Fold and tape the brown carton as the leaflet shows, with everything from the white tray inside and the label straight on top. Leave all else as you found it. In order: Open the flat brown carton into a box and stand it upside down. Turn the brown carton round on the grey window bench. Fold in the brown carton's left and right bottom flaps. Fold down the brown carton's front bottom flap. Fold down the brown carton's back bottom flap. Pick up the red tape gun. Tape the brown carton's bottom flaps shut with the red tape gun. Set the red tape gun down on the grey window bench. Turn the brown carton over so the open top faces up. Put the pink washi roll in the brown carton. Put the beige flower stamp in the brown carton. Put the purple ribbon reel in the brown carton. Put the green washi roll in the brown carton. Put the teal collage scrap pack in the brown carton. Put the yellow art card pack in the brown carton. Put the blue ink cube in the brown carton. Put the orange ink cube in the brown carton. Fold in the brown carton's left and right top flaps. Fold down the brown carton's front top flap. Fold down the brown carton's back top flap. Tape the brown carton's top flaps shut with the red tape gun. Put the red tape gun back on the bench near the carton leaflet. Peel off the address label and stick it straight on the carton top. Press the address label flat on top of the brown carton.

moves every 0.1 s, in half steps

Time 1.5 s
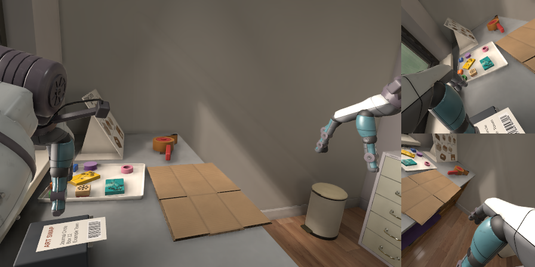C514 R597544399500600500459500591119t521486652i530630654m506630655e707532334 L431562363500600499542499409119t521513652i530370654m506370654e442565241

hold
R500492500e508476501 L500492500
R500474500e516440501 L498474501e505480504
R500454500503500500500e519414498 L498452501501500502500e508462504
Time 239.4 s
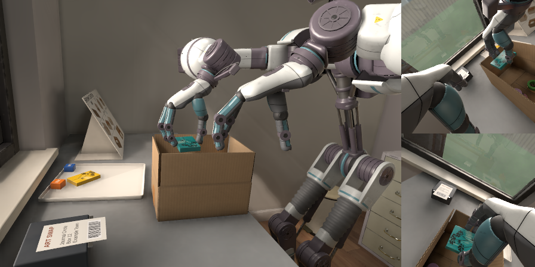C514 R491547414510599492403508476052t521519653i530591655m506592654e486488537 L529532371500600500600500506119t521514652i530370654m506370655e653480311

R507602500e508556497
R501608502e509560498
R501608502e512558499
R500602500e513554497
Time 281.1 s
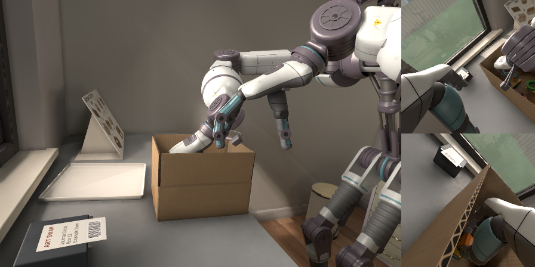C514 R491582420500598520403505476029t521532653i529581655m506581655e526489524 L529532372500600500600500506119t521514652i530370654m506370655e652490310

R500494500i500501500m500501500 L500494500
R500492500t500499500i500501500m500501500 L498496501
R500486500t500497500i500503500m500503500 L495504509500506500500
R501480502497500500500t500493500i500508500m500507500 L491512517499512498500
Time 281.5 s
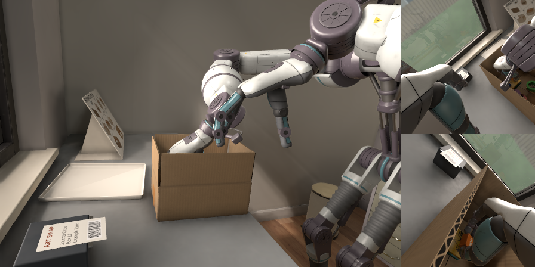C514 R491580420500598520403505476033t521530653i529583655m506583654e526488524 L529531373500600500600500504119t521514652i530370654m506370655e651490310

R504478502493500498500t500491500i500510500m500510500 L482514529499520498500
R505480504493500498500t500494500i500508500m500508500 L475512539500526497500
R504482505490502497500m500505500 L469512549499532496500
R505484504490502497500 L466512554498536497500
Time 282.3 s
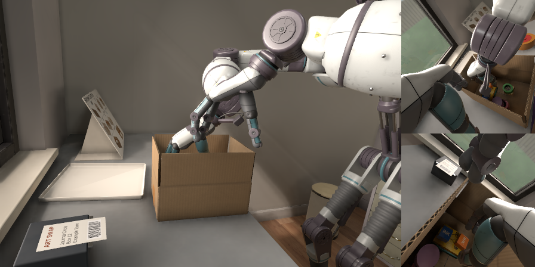C514 R493572420504600507403505476051t521522653i529594655m506594655e526486534 L517537392504600497592495460119t521514652i530370654m506370655e631493317

R504476515490498497500 L471524548499532498500
R503462523493494498500 L476534541499524498500
R498448537496490498500 L484546528499516498500
R497436545498486497500e508460562 L491552515500510497500
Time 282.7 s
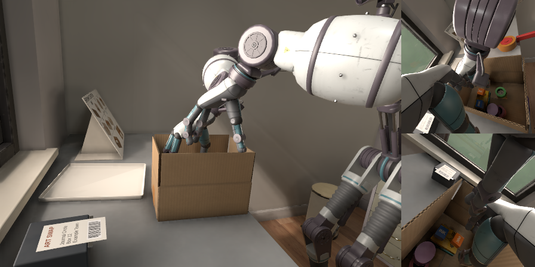C514 R494565425505600502404505471051t521522653i529594655m506594655e527483543 L512544401505600496582493443119t521514652i530370654m506370655e622497322

R495438552499486496500e510456565 L499550498500506500500
R491446555500488497500 L503544488
R490464553500492497500 L508530474
R491476547 L507514467e521498489
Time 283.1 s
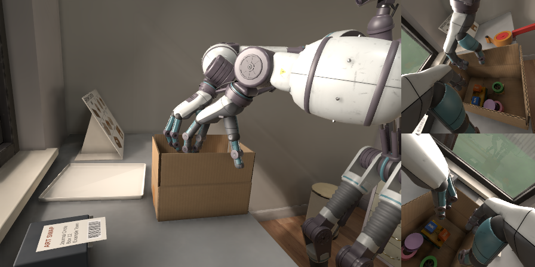C514 R492554436506600502407506463051t521522653i529594655m506594655e529476557 L512553398505600495581493441119t521514652i530370654m506370655e624501322

R491484535502498499500 L506498472e517490489
R493482518 L502486483
R501470504 L499470496
R508456494498502501500 L492454503499500498500
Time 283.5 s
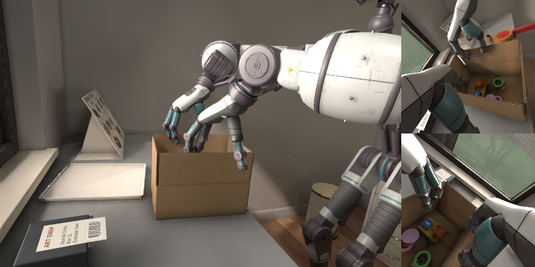C514 R491550441506600503408507462051t521522653i529594655m506594655e531474562 L513551394505600496581493441119t521514652i530370654m506370655e626499321

R517444489499504506500e499470496 L481442505496506495500
R527446489497504510500e500470497 L467442500492510493500
R541458491495504514500e502480506 L448452492487516490500
R554472494495506516500e501492502 L432464484483520485500
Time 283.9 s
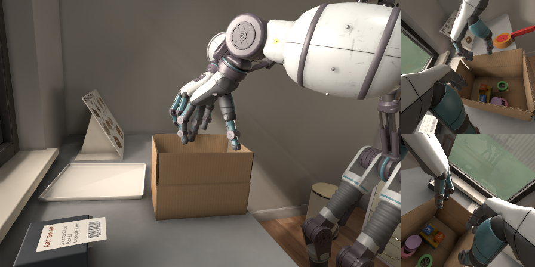C514 R496539439501600501407502464051t521522653i529594655m506594655e531469562 L508540394508599492577488438119t521514652i530370654m506370655e616493325

R565486496495508519500 L420476481481524482500
R568490493491508522500 L413480479479526483500
R571494494491508522500e495506486 L415484477478528484500e402458583
R571494494493508523500e493504475 L416484476478528484500e404454592
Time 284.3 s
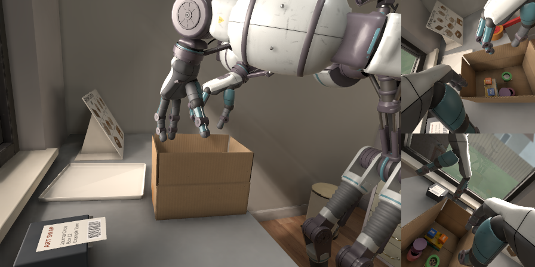C514 R510536437484599495406484471051t521522653i529594655m506594655e531470561 L490534388519595475560468426119t521514652i530370654m506370655e596486340

R572492492494508522500e490506465 L416482476478526484500e405454606
R568496493495508519500e490510460 L421486480479524486500e410460612
R540498497497506512500 L450492488485516491500
R514502499499502506500 L481498495
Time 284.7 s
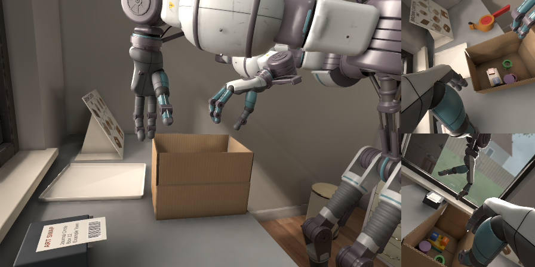C514 R522534436470595492408469477051t521522653i529594655m506594655e529471554 L475531384524589460543454422119t521514652i530370654m506370655e578478360

hold
hold
hold
hold
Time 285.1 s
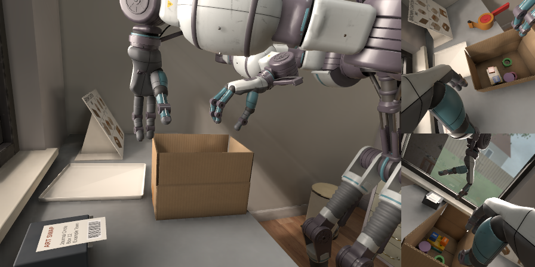C514 R523534436470595492408469477051t521522653i529594655m506594655e529472554 L475530383523588459543453423119t521514652i530370654m506370655e578478360

hold
R498502501 L498502501
hold
hold
hold
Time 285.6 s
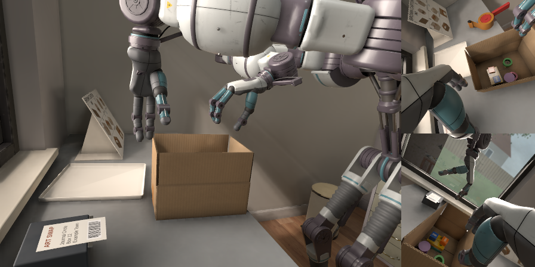C514 R522534436470595492408469477051t521522653i529594655m506594655e529472554 L475531383523588459543453423119t521514652i530370654m506370655e578478361

Lt506497501i500497499m500499500
Lt541472502i502485493m500490499
Lt570435487i504467481m500473494
Lt565403462i506460471m500456482
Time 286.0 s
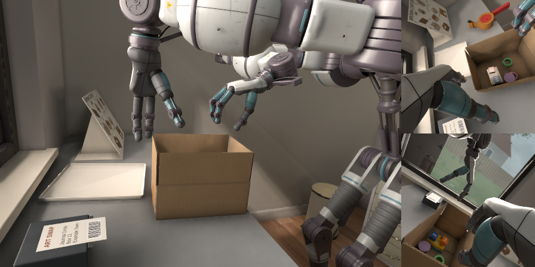C514 R522534436470595492408469477051t521522653i529594655m506594655e529472554 L475531383523588459543453423101t581471648i533349643m506349651e578478361

Lt519394443i506466472m501461479
Lt480419452i504482482m501475484
Lt475458474m500485488
Lt484486492i501495494m500492492
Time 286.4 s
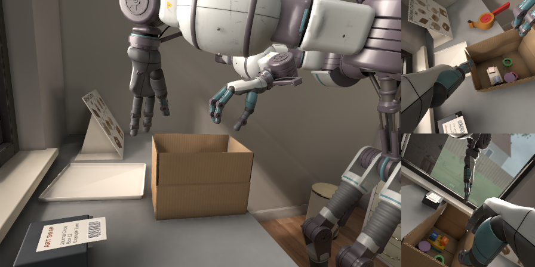C514 R522534436470595492408469477051t521522653i529594655m506594655e529472554 L475531383523588459543453423035t581376593i537327625m506314631e578478361

Lt492496499m500496495
Rt500498501i500504500m500501500
Rt500483501i501521497m500512499
Rt499462496i500540491m500533495 Li500497496
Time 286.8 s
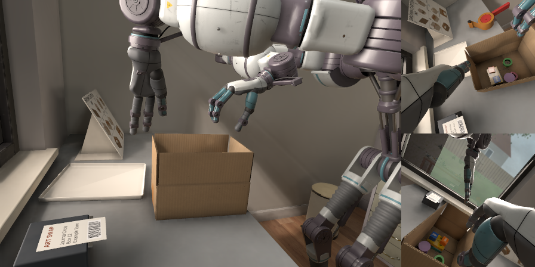C514 R522534436470595492408469477072t521512654i530607653m506602654e529472554 L475531383523588459543453423034t573372592i538325623m506310626e578478361

Rt499447484i500555479m500551485
Rt499454479i500539482m500546482
Rt499472481i500521488
Rt501488489i500510493m500514491
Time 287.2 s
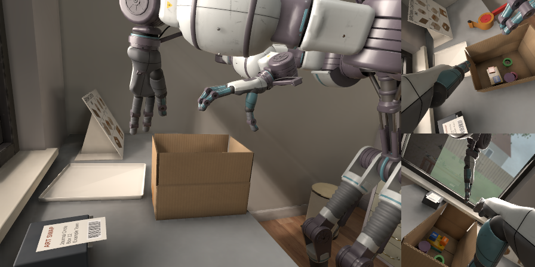C514 R522534436470595492408469477119t520459634i530655634m506653636e529472554 L475531383523588459543453423034t573372592i537325623m506310626e578478361

Rt501495495m500509494
Rt501498497
Rt501503501i500501500m500501500
R500522500t500505504i500496504m500495505 L498508501500502500500
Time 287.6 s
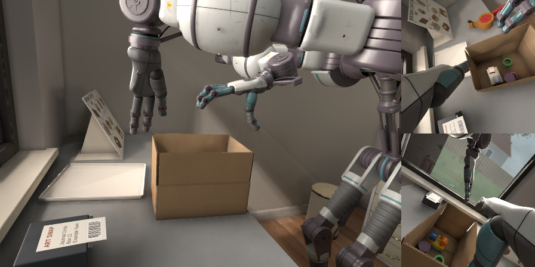C514 R522535436470595492408469477119t521458631i530660631m506659633e529472554 L475531383523588459543453423034t573372592i537325623m506310626e578478361

R500558500500502500500t500505504i500495505e497532490 L495522504
R496572498498502504500t500504505i500494505m500495505e496538485 L492540506500502500500
R492554496497502510500t500504505i500494505m500495505e497538487 L492552506500502500500
R486532495497502512500i500495505m500496504e499526488 L498554504500502500500
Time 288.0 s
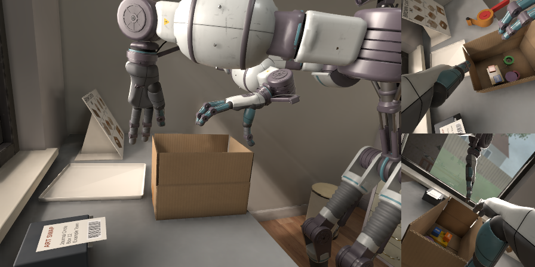C514 R521546436467594492409466478119t521463637i530653637m506653639e528479552 L473538384522588459542453422034t573372592i537325623m506310626e577482362

R484516495498502514500t500502502i500499501m500499500 L505554504
R478504494497500512500t500506504i500496502m500497501 L514548502
R474500492497500510500t500501501i500499501m500499501 L520538503
R467498493498500507500t500501499i500497502m500498501 L526522505
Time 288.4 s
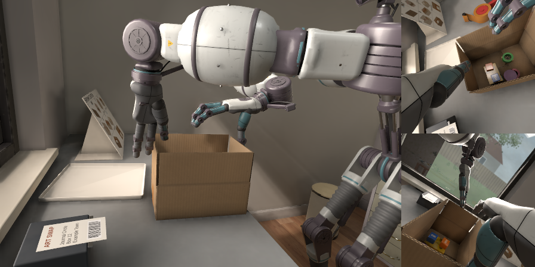C514 R516548434459591491412458480119t521468641i530649640m506650641e528481551 L476548385522588458542453422034t573372592i537325623m506310626e579487360

R467500493t500504502i500495503m500497502e500496500 L530510507
R474500495t500498499i500501499m500501500e500494497 L526502505
R488500497
Rt500496498m500502499 L504500502i502497495
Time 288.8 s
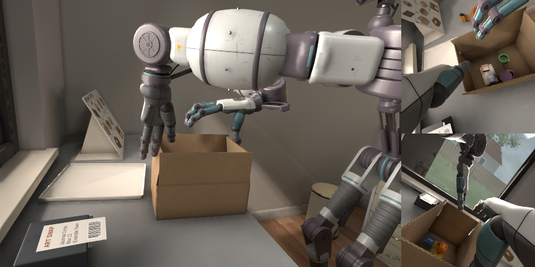C514 R511548433458590490412457480119t521464639i530649640m506650641e528480551 L481549386522588459542453422034t573372592i536325623m506310626e583489355

Rt500500499 Li503497495
Rt500501500 L501500502500502500500i503497494
Li503496494
Li504496493
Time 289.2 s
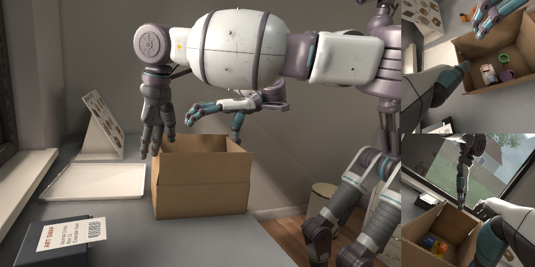C514 R511548433458590490412457480119t521463638i530650640m506651641e528480551 L481549386522588458542453422034t573372592i536325622m506310626e583489355

Rt500501500 Li504496493
R493502498t499500500 L507500502i504496492
R479506496t500499500 L519504505i504496491
R470512493502500499500t500499500 L532508508i504497492e519502475
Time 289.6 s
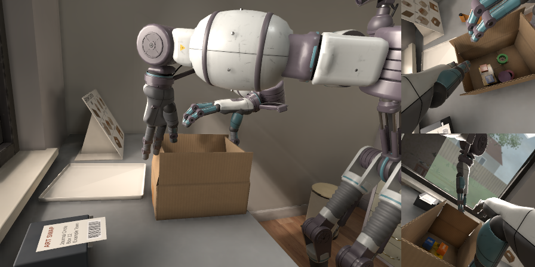C514 R509549433458590490412457480119t521461637i530650640m506651641e528481551 L483550386522588458543453423036t573372592i536321615m506310626e584489354

R465518494502500496500 L535514509i505498493e522502473
R467522493501500494500 L533516507i506499497
R471528495501500494500 L530522507
R474532495501500492500e499506496 L526524508i506500501
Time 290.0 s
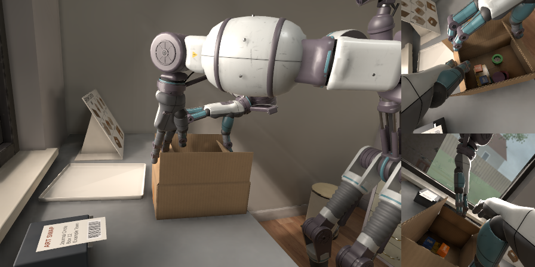C514 R503553431463593492410462479119t521461637i530650640m506651641e528481551 L489553388522588459543453423037t573372592i536320611m506310626e588490348

R478538497501500489500 L522526509i507500502
R480540497503500488500 L519526505i506501503
R484542499505500484500 L514524505i506501503
R489546499504500479500 L511522504i505502504
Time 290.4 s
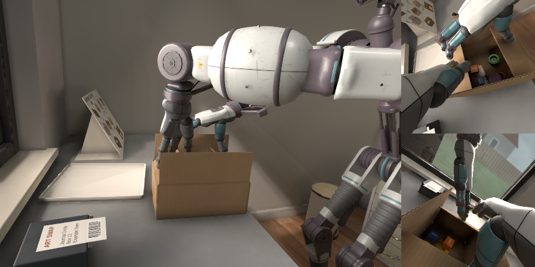C514 R500560431476597495406475478119t521461637i530650640m506651641e528482550 L493558389522589459543454422037t573372592i539320614m506310626e591493346

R492548499506502475500e498506494 L507516502
R496550501506500475500e498506491 L506512501i504502503
R498546501506500478500e500508493 Li503502503
R501546502504500482500e500514493 L502508499
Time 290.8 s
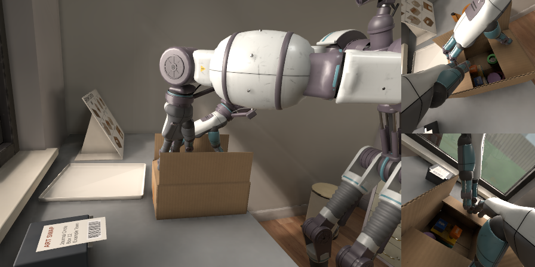C514 R500569431495600499403495478119t521461637i529650639m506651641e528483548 L493559389521589460543455422037t573372592i540320616m505310625e592494345

R501542502503500488500 Li502502503
R502538503501500492500t501501501 Li500503504
R502528503t501505503i500498501m500497501 Li497501502
R502520503t501508505i500496502m500496502 Li496500501
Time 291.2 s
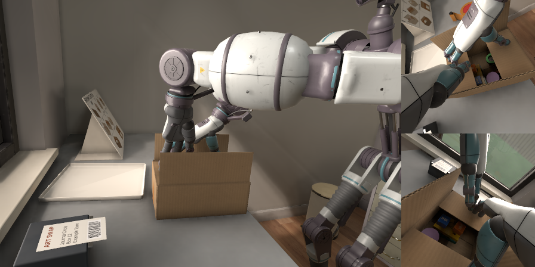C514 R500572431501600500403500478119t521462637i529650640m506652640e528485547 L494560389522588459542453422035t573372592i541323620m506310625e592495346

Rt501509505i500496502m500495502 Li497500500
Rt501509505
Ri500498501
hold
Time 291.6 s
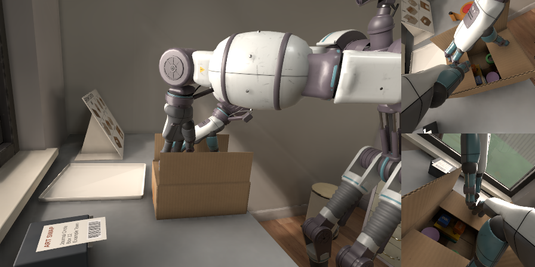C514 R501573431500600500403500477119t521465639i529646642m506652640e528485547 L494560389522588458541453422035t573372592i538323620m506310625e591494346

hold
hold
L494456495
L493412490e496454495
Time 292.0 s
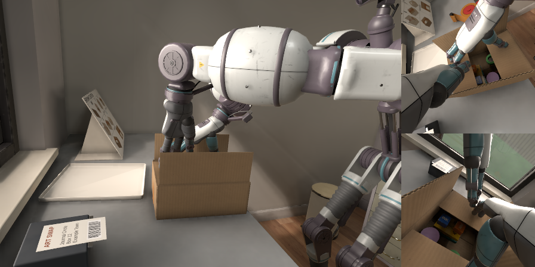C514 R500573431500600500403500477119t521466640i529645642m506651640e528485547 L493554388522588458541453422035t573372592i538323620m506310625e591493346

L499398483504500502500e505448484
L515424473507496502500
L534452456512492506500
L549474442517490509500
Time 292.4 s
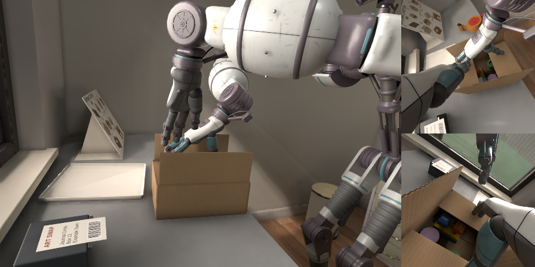C514 R500573431500600500403500477119t522467640i529645642m506651640e528485547 L498539382519591464546460421035t573372592i538323620m506310625e596486339

L566500429521486511500
L577518423524484515500e624528412
L580532431527486515500e633532418
L580542446527488515500
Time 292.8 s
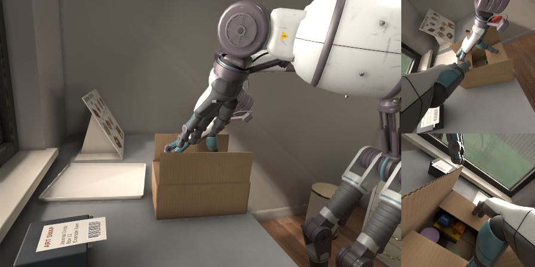C514 R500573431500600500403500478119t521468640i529645642m506651640e528485547 L514543369511598483557479421035t573372592i538323620m506310625e621491322

L574558466524492515500
L566564484521496514500
L550562507519498511500
L534554522515500509500
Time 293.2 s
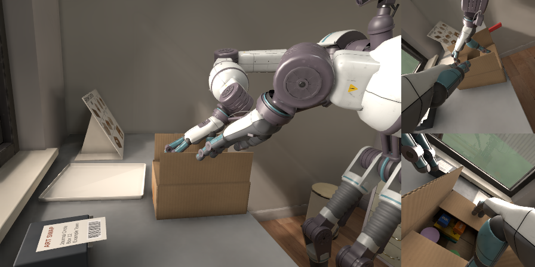C514 R501573431500600500403500478119t521468641i529645642m506650640e528486547 L526555368501600497561496421035t573372592i538323620m506310626e644500314

L516538533511500504500
R501514502 L502528539507500502500e504510502
L493522543505500504500
R501516502 L490522543505500504500
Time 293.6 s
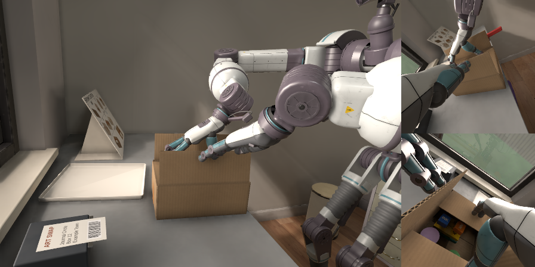C514 R501573431500600500403500478119t521468641i529645642m506650640e528485547 L527560376498600502561503421035t573372592i537323620m506310626e646503314

R500518500 L492530542506500505500
R500518500 L490536540506502505500i501499499
L491542537505502504500
R501516502 L488544534504502502500
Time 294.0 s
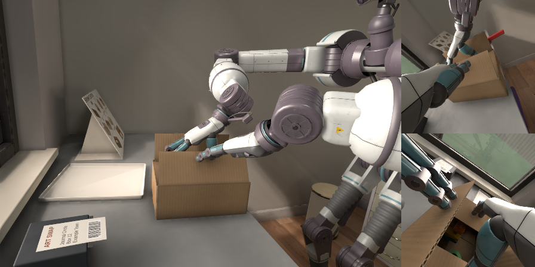C514 R501574431500600500403500478119t521468641i529645642m506650640e528486547 L525567384493599508561511422036t573372592i538322619m505309624e646508315

L490548530504502502500
L491550527505502504500i500501501m501501502e493524510
L493552523505502504500m501502502e495522509
L495552519504502502500m501502503
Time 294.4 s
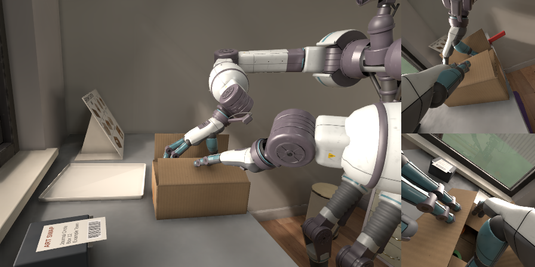C514 R501574431500600500403500478119t521468641i529645642m506650640e528486547 L523574389489598514560517422036t573372592i538323619m506309624e645513317

L494552515503500500500m502503503
L496550511500500500500
L498546507499502498500m501502502
L498542504499502498500m501504504
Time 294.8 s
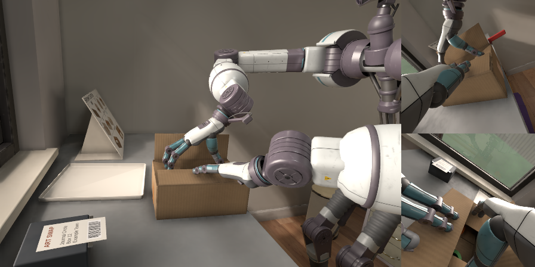C514 R501574431500600500403500478119t521468641i529645642m506650640e528486547 L523584391486597518560523423037t573372592i538322619m506308623e646519319

L498530501m501505505
Li499501502m501506507
Lm501505506
R498514501
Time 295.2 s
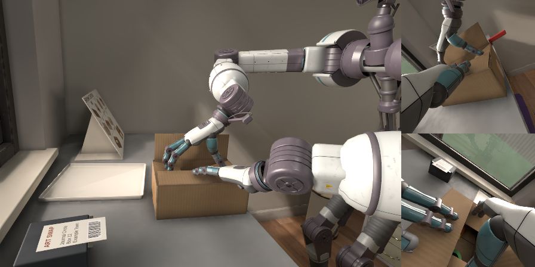C514 R501574431500600500403500478119t521468641i529645642m506650640e528486547 L522585392485597519559525423038t573372592i537321617m506307621e647521320

R498506501 Li500501501m501506507
R498468504497502500500e501482514 Li500502502
R497424510494502499500e502456526 Li500502501m501506508
R495398514492502499500t500501501i500501500e506448541 Li500503503
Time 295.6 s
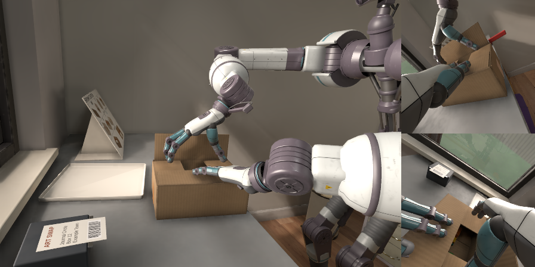C514 R500563432500600497402499478119t522472643i529645642m506647642e528482550 L522585391484597520559525423038t573372592i538321616m507307621e647521319

R495396519490500497500e510452545 Li499505505m500508510
R493416533488500497500t500494497i501505498m500503499e516466561 Li499504504m500509511
R492454526 Li500504505
R495488514 Li500504505m501509510
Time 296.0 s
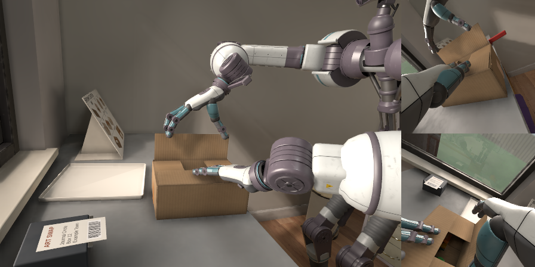C514 R500549437501600490402499479119t522467640i530650640m506650641e530475561 L522585392484597520559525424036t573372592i537323619m506308624e647521319

Li500504505m501507508
R498504497500500500500 Lm501508508
Li500503504m501509510
Lm500510511
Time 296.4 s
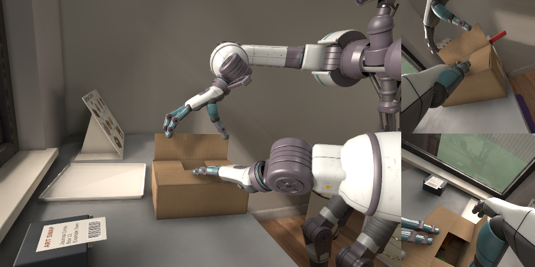C514 R499549436501600490402499479119t522466640i530650640m506650641e531475561 L522585392484597520559526424036t573372592i538322619m507309624e647521319

L498500501500500500500m500511512
hold
L499506498i500501501
Li500500499
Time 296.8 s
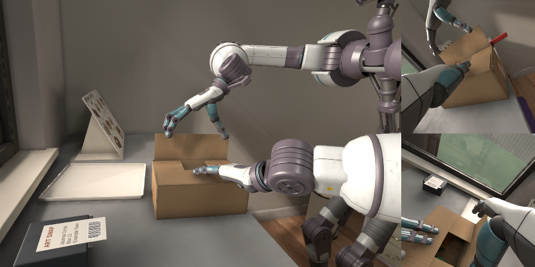C514 R499549437501600490402499479119t522466640i530650640m506650641e531475561 L522584392482596522559529424033t573372592i538325622m507313628e648522320

Li500498497m500506506
hold
R495494516494500499500 L505514496492500493500i500498498m500506505
R490486540486500498500 L506522495489500489500m500505505
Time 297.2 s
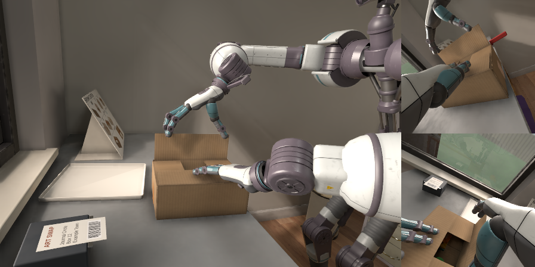C514 R499548438501599488402498479119t522466640i530650640m506650641e531475563 L522584392483596520559527424035t573372592i538323619m507310625e648522319

R488482560480502497500 L506522495489500489500m500506506
R487482565478502497500e541508592 L504520499
R486498561473500498500e548516595 Lm500510510
R486520554469500496500e552530594 L503518498491502492500i500502503
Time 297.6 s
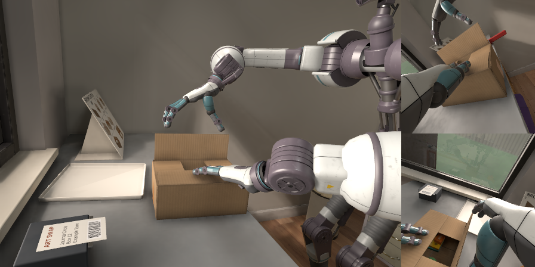C514 R497545451502596471402496480119t522466640i530650640m506650641e539477582 L523585392484597520560525424037t573372592i537321617m506308622e647521319

R491538537471500495500
R496544511474500495500 L502518499i501503504m501510511
R502536483483500498500 Li501503503
R506528465492502499500 Lm501511512
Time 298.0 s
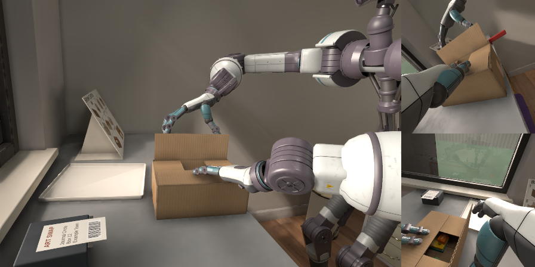C514 R496553451505590456402495480119t522466640i530650640m506650641e545485591 L523585392484597519559525424037t573372592i537321618m506308622e647521319

R507518454 Li501503504m502511513
R507520454500500500500e477510460 Li501504504
R507524454506498501500i500499500 Li501504505m501512514
R507530454 Lm501514515
